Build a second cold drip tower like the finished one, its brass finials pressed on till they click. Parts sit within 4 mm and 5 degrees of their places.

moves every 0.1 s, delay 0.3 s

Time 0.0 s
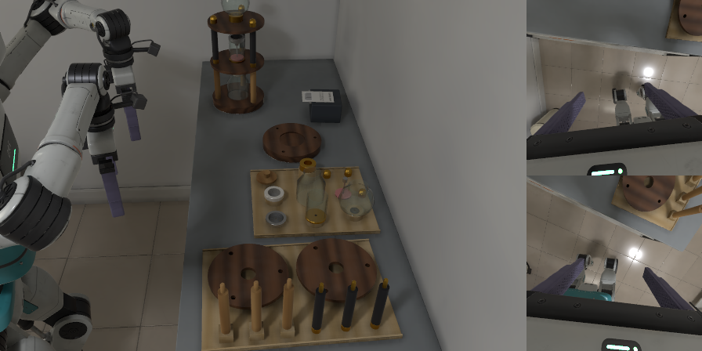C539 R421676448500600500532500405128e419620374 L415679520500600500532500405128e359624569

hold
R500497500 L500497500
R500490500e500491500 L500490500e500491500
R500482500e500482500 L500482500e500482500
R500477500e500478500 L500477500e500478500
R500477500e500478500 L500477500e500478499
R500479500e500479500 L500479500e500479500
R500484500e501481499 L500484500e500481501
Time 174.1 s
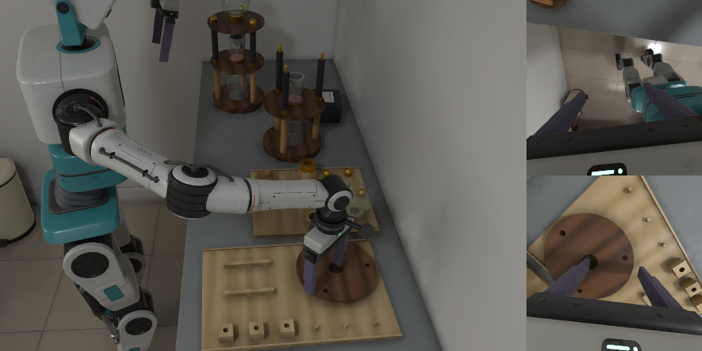C539 R537736441500600500434500425104e467650420 L421665600475597492532500405128e381620652

R500512500
R500508500
R500503500
hold
R500500499500501500473
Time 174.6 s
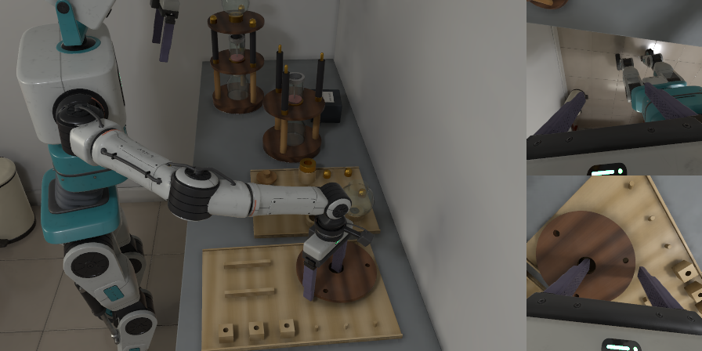C539 R536742441500600500434500425104e468652421 L421665600475597492532500405128e381620652

hold
hold
hold
hold
hold
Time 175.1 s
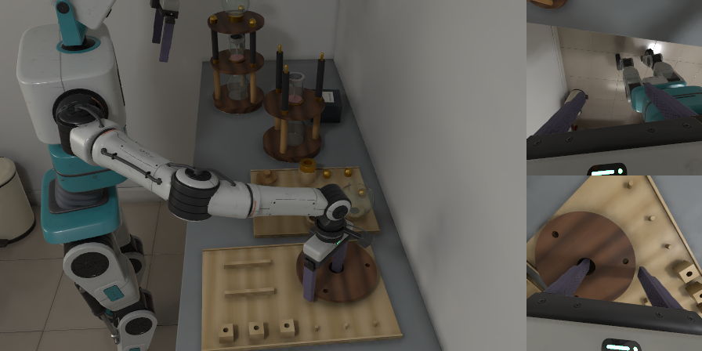C539 R537742441500600500433500426104e468652421 L421665600475597492532500405128e381620652

R500499500
R500492500
R500482500500500499492
R500468501e497484493
R499458502
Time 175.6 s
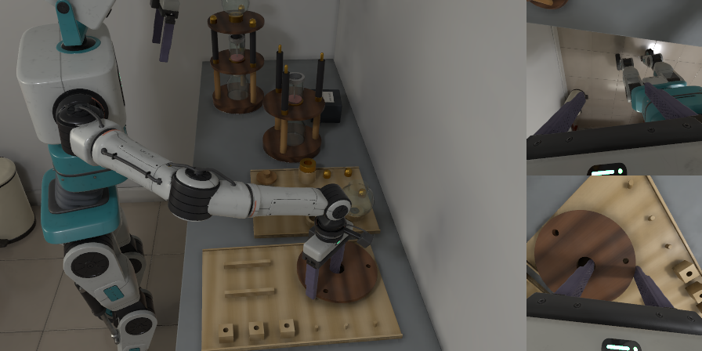C539 R536742440500600500433500425084e468652421 L421665600475597492532500405128e381620652

R499452508
R499451516500502501500
R497455526500506501500
R496459534500508500500
R496462537500509500500
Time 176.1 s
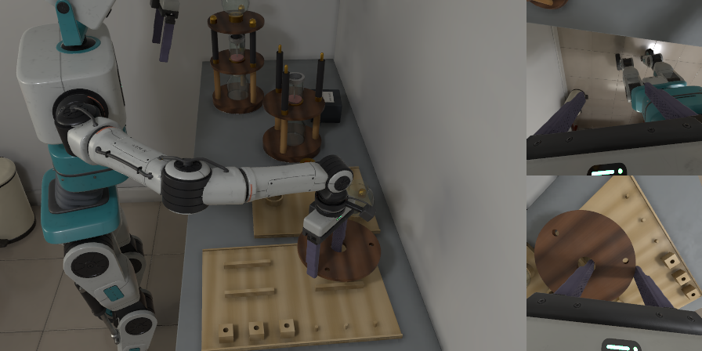C539 R536724442501600500433500426084e466645418 L421665600475597492532500405128e381620652

R496463538501509500500
R496463538501508500500
R496463538501508500500e507480518
R496462538501508500500e508480521
R496462537501508500500e508482522
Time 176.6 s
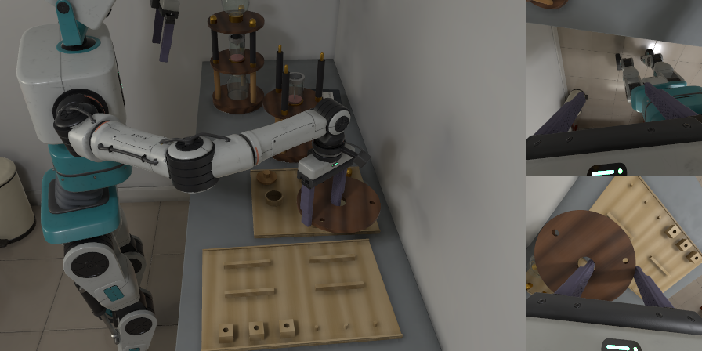C539 R534700462500600499422500437084e469636423 L421665600475597492531500405128e381620652

R496463537500508500500
R496463537500508500500
R496463538501508499500
R496463538501508499500
R496464536500508500500
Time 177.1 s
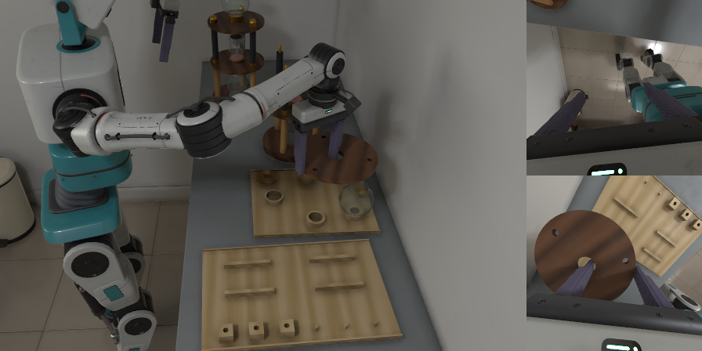C539 R531679482499600499413499450084e473626435 L421665600475597492531500405128e381619652

R496468532500507500500
R497477524500505499500
R498485516501503499500
R500492508
hold
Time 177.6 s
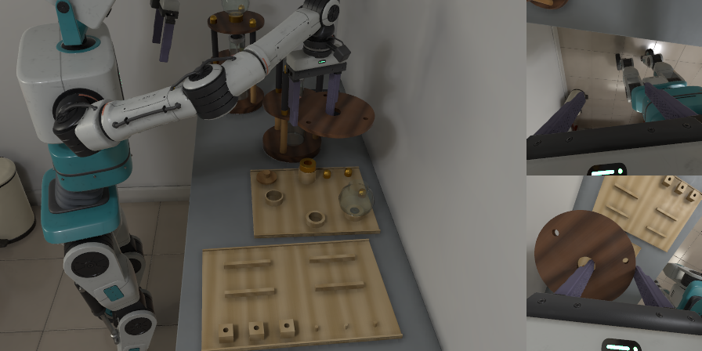C539 R529661501500600500407499464084e475617453 L421665601475597492531500405128e381619652

hold
hold
R500500499 B500500504
B500500514
B500500528
R500499502 L499500501 B500500542
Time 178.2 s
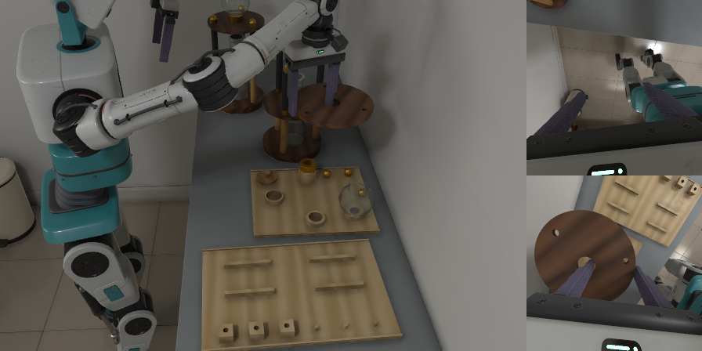C539 R529658504500600501406500465084e475615458 L421665600475597492531500405128e381619652

R500499503 B500500553
L499500501 B500500562
B500500569
R500499500500500499500 L499500500 B500500572
B500500571
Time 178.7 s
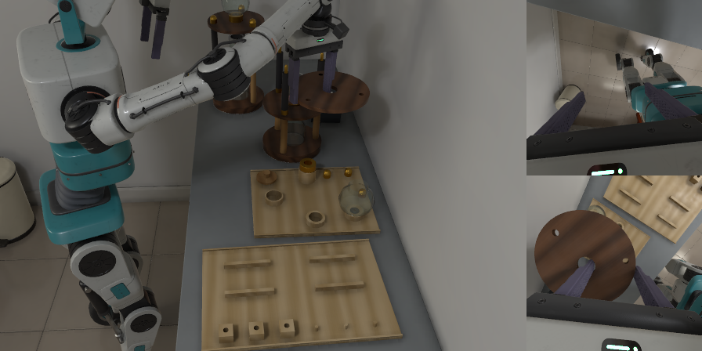C539 R530658523500600501411500454084e482615471 L411665606476597489543500410128e365619652

B500500567
B500500560
B500500551
B500500539
R500499499 B500500525
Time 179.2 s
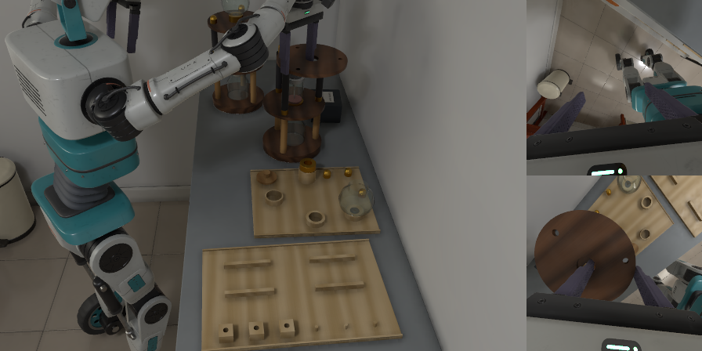C539 R523658565500600500426500432084e491615501 L386665612480597483565500424128e330620645

L501500500 B500500511
R501500498
L501500499
hold
L500500500
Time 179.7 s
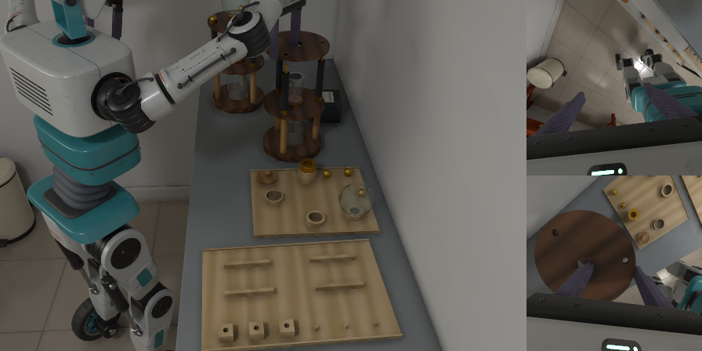C539 R515658583500600500436500423084e492615516 L374665613483597480575500433128e314620638

hold
R500499500
hold
hold
R500505500
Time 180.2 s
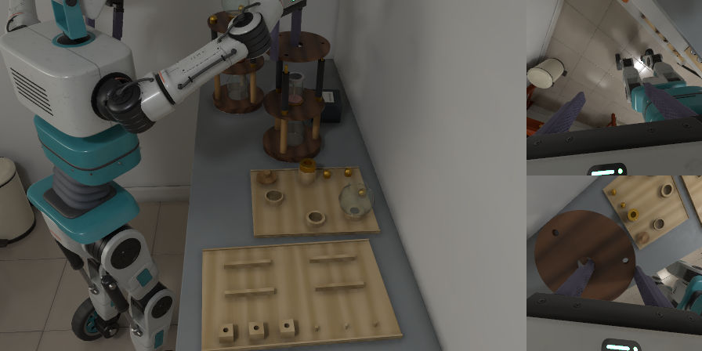C539 R516658583500600500436500423084e492615515 L375665613483597480574500433128e315619638

R500510499
R501511499
R501509500500499500500
R500508500
R499507500
R500509500
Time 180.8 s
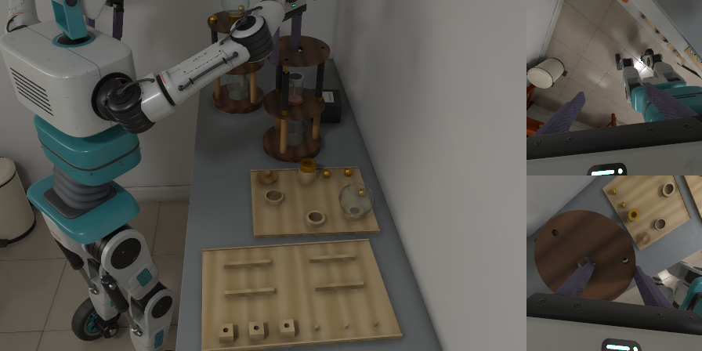C539 R516662583500600500436500423084e494617514 L375665613483597480574500433128e315619638

R500510500
R500511500
R500509500
R500505500
hold
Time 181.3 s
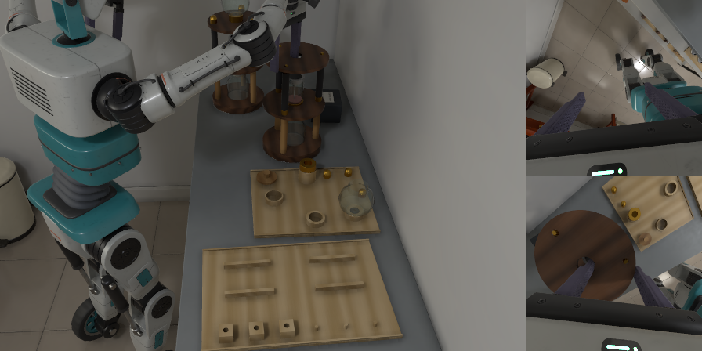C539 R516668583500600500436500423084e495619513 L375665613483597480574500433128e315619638

hold
R500501501500500500513
hold
R500501500
hold
hold
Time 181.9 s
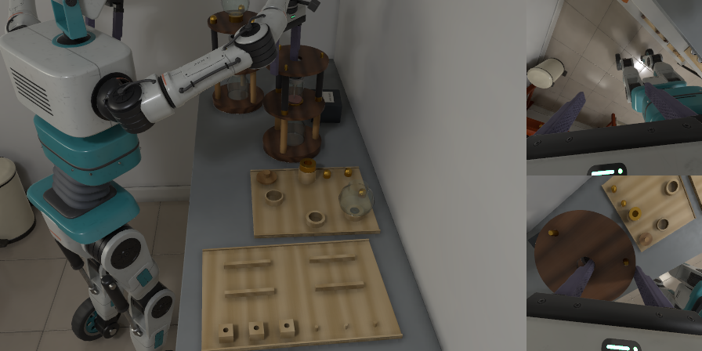C539 R516669583500600500436500423084e496620513 L375665613483597480574500433128e315619638

hold
R500498500
R500491500
R501484499
R506481494499495498500
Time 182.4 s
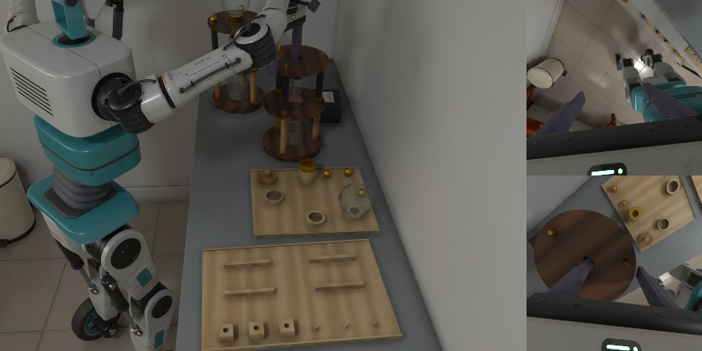C539 R516670583500600500436500423097e496620513 L375665613483597480574500433128e315620638

R512482488499490496500
R518485483499486495500
R521489480499484494460
R522491479499483494460
R521491480499482494460
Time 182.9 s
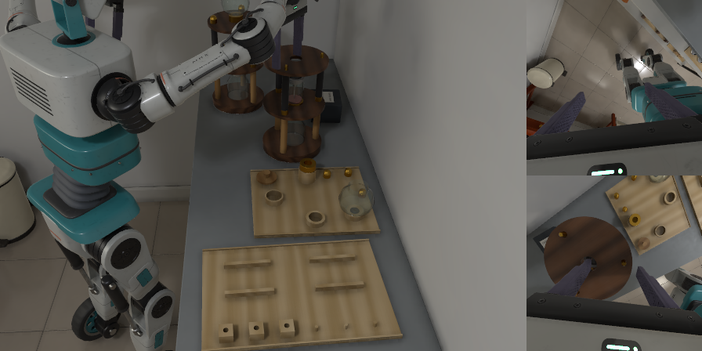C539 R519662580503600499442501418097e494617512 L375665613483597480574500433128e315619638

R521491480498482493460
R522491480498482493476
R521492480499483494500
R521493480499483494500
R520495482498482494500
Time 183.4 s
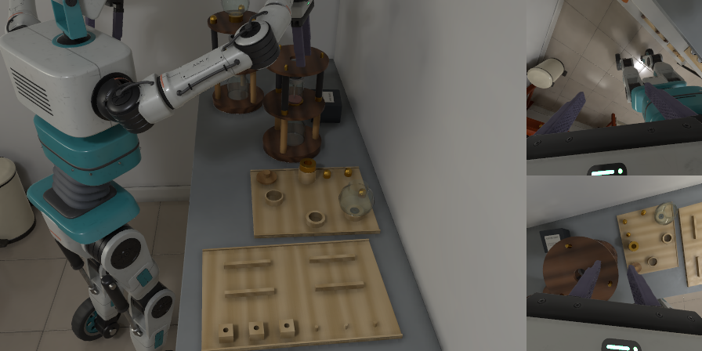C539 R530656569515599500472505404057e497616502 L375665613483597480574500433128e315620638

R519498483498482493500
R518502484499483493500
R517506485499483494500
R516513485499484495500e502508476
R515522486499487496500
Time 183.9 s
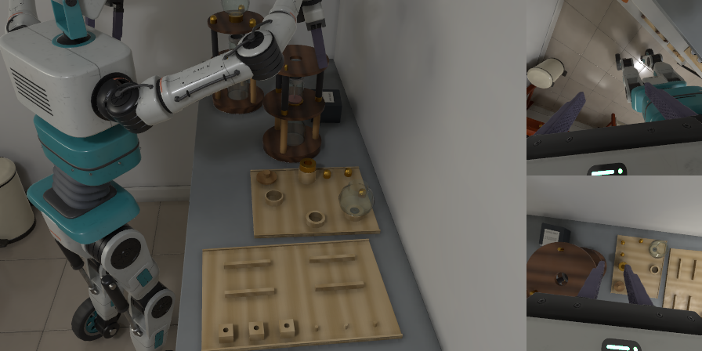C539 R542653559526596505507503400042e499617491 L375665613483597480574500433128e315620638

R512535488499493497500
R509548491
R505554496
R501555499
R499554500
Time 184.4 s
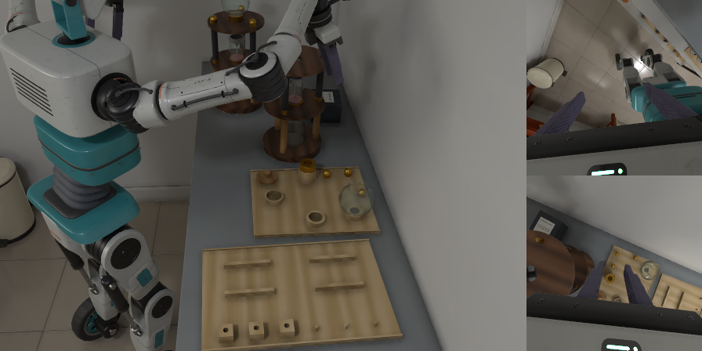C539 R550664551533594511532500405042e500623478 L375665613483597480574500433128e315620638

R500554500
R501555500e501514495
R500554500
R500553500
R499554500
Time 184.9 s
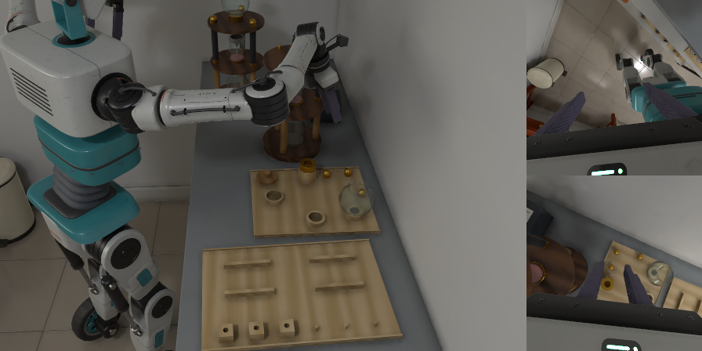C539 R551694550533594510532499405042e502635473 L375665613483597480574500433128e315620638

R500552500
R500547500501500500500
R500535500
R500523500
R500511500
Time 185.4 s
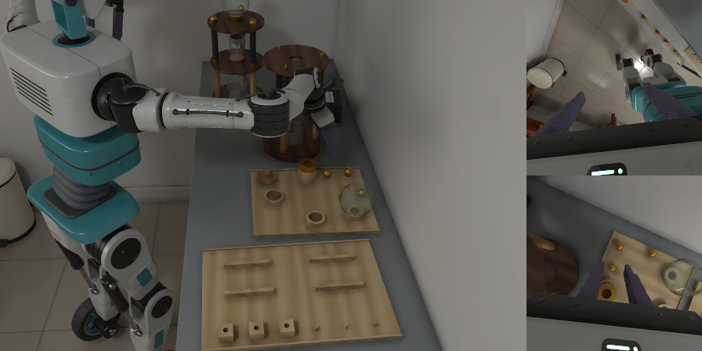C539 R551724550533594510532499405042e503643475 L375665613483597481574500433128e315619638

hold
R500500500
hold
R500501500
R500504500
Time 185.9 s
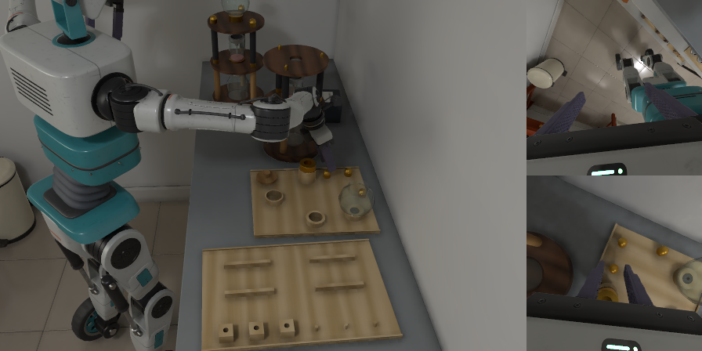C539 R551735550533594511532500405042e504647476 L375665613483597480574500433128e315619638

R500509500
R500514499
R500518499e501503506
R500516500
R500511500
R500506499
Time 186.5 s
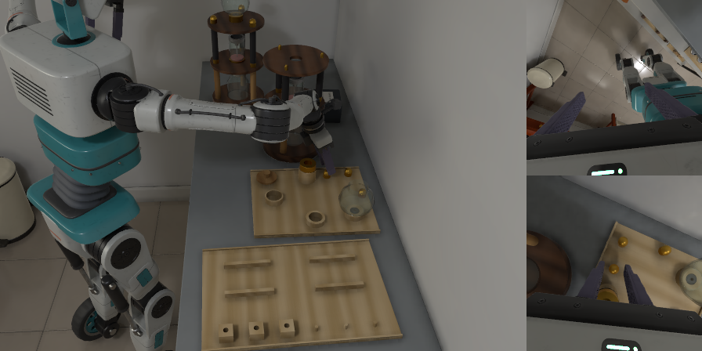C539 R551739550533594511532500405042e504649477 L375665613483597480574500433128e315619638

R500502500
hold
R500500500500500500474
R500500500
hold
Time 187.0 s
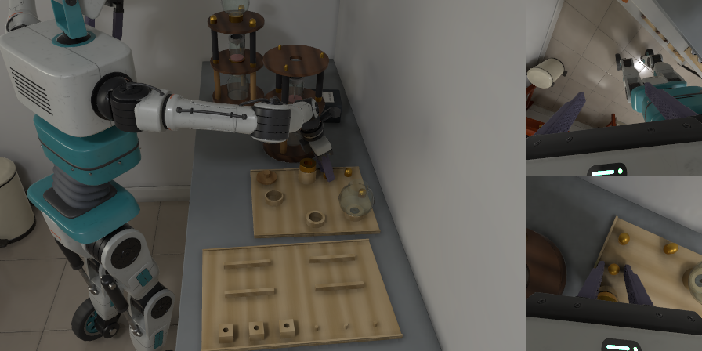C539 R551744550533594511532500405042e504650479 L375665613483597480574500433128e315619638

hold
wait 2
R500499500
R500492500500500500493
R500483500500500500504
R500472500
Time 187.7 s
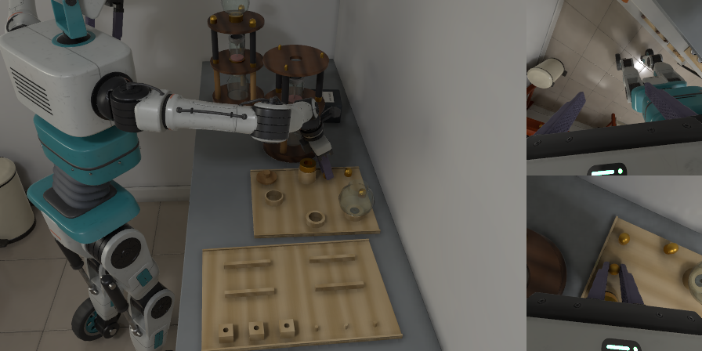C539 R551744550533594511532500405023e504650479 L375665613483597480574500433128e315619638

R500462500
R499454500
R500449500
R500447500
R500447500
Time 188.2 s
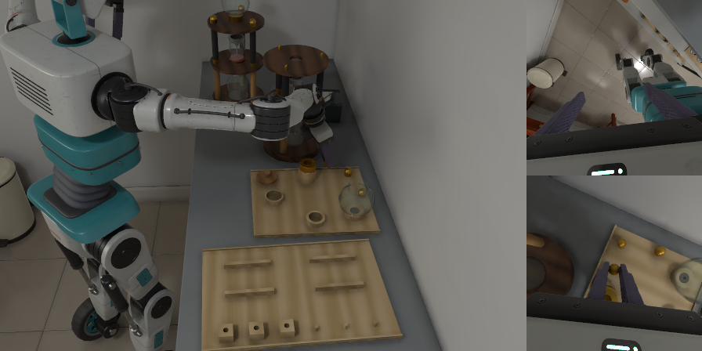C539 R551730550533594511532500405023e504646476 L375665613483597480574500433128e315619638

R500448500e498482499
R500448500e498481502
R500448502
R500448504
R499449509
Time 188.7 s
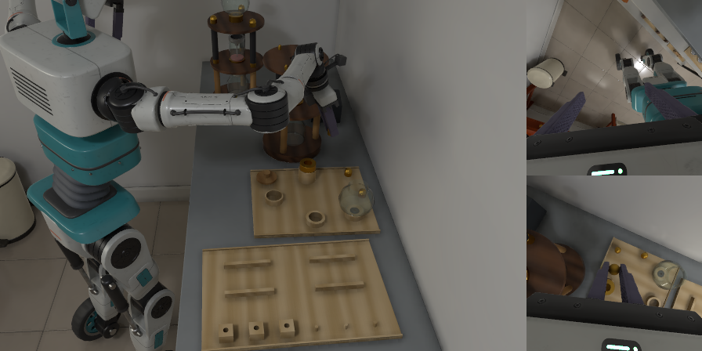C539 R551701550533594511532500405023e502637472 L375665613483597480574500433128e315619638

R498452517
R497456527499496500500
R496462536500493500500
R496470542500492499500
R495476547500491499500
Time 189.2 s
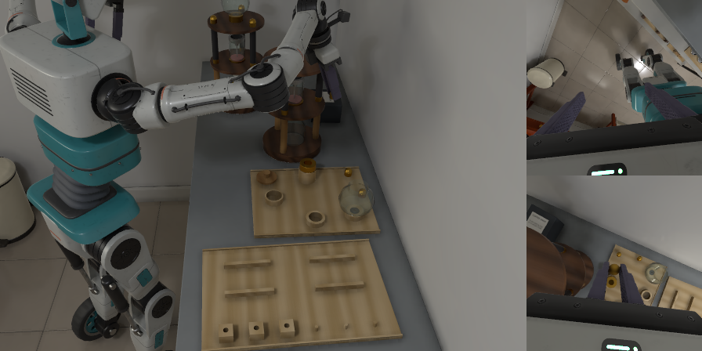C539 R551673555532594511532500405023e502628478 L375665613483597481574500433128e315620638

R495481550501491499500
R494484550501492500500
R494486548500492500500
R495489543500493499500
R498497530501496499500
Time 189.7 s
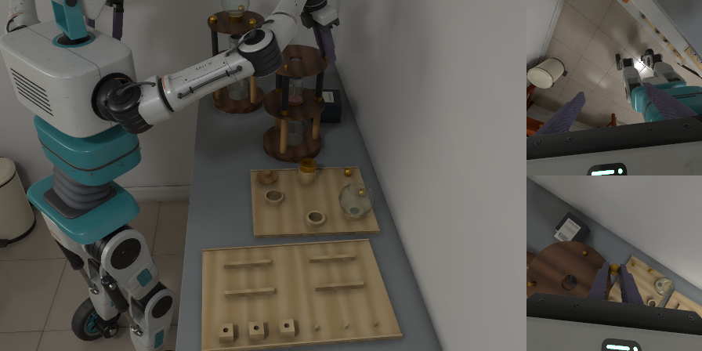C539 R548659580530594516547500412023e498619502 L375665613483597481574500433128e315620638

R500504516501498499500
R501505505
hold
hold
hold
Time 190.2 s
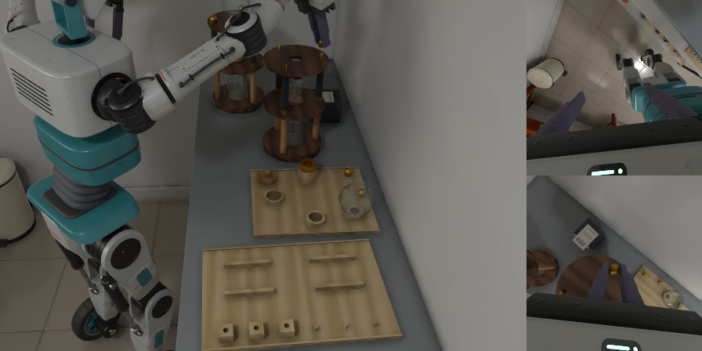C539 R545656597528594519555500417023e490618523 L375665613483597481574500433128e315620638

R500505500
R501511499
R502512499
R501509499
R500508499
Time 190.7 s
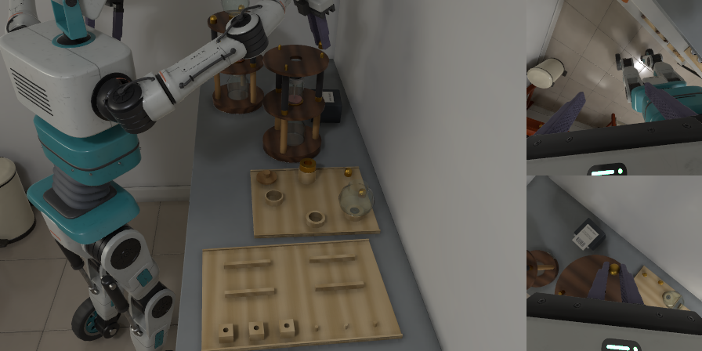C539 R545658597529594519555500417023e491619523 L375665613483597480574500433128e315620638

R500507500
R500504500
hold
hold
hold
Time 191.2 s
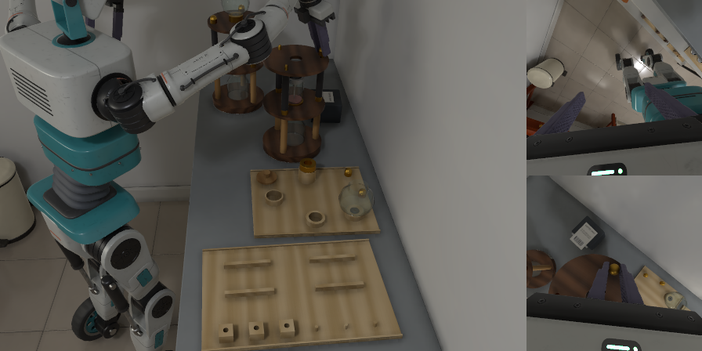C539 R546663596528594519555500417023e493621520 L375665613483597480574500433128e315620638

hold
R500503500
R500505500500500500510
R500504500500500500508
hold
R500501500
R500499500
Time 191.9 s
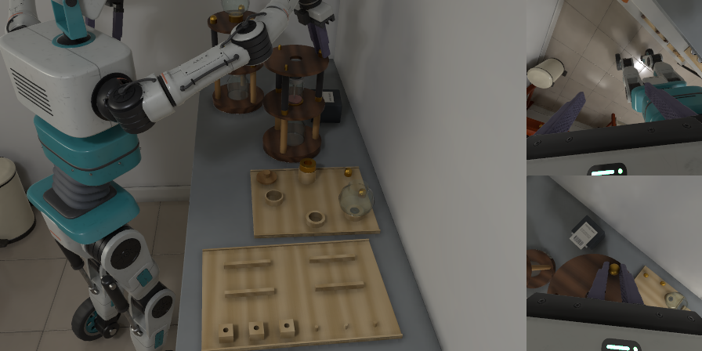C539 R546664596529594519555500417023e493622520 L375665613483597480574500433128e315620638

R501494501
R502487502
R503484502
R503485502
R503491501
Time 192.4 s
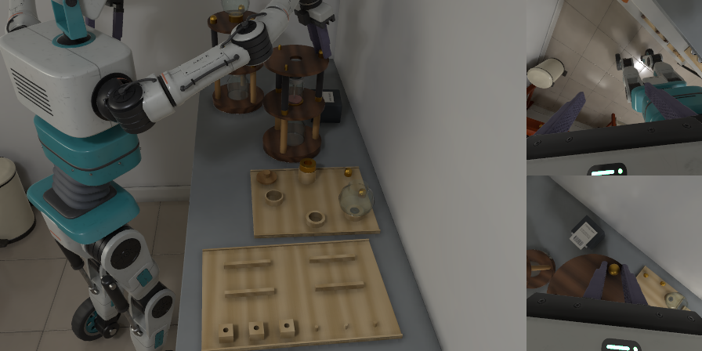C539 R546664596528594519555500417031e493621520 L375665613483597481574500433128e315620638

hold
hold
R500500500500500500469
hold
hold
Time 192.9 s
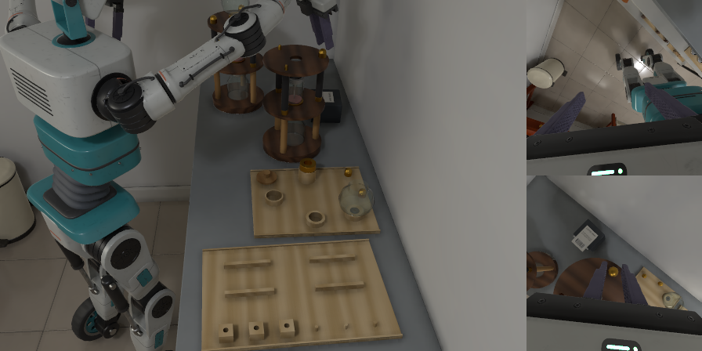C539 R547658597528594519555500417031e489619525 L375665613483597481574500433128e315620638

hold
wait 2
R500501500
R500506500
R500511500
R501513500
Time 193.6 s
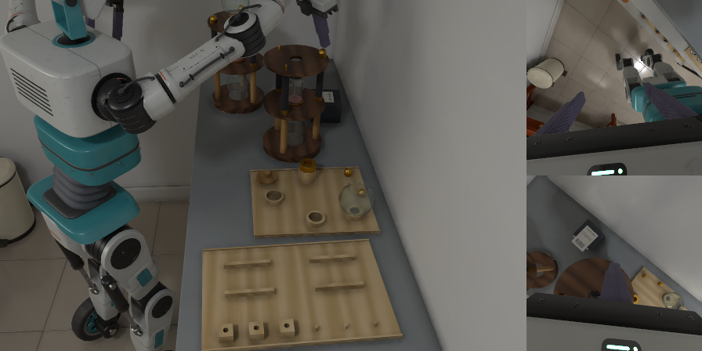C539 R547658597528594519555500417000e489619525 L375665613483597480574500433128e315620638

R501519500
R502524500
R501528500
R502529500
hold
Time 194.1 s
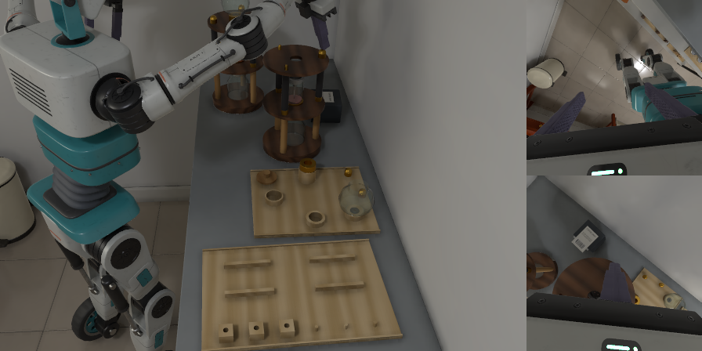C539 R547659597530593520555500417000e491620523 L374665613483597481574500433128e315620638

hold
R503521500
R503513500
R503504501
R502497500499500501534
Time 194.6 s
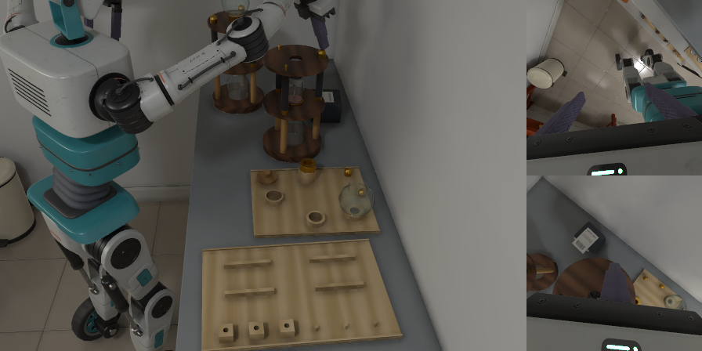C539 R547659597531593521555501417000e492620521 L374665613483597481574500433128e315620638

R501495500
hold
hold
hold
R500500500
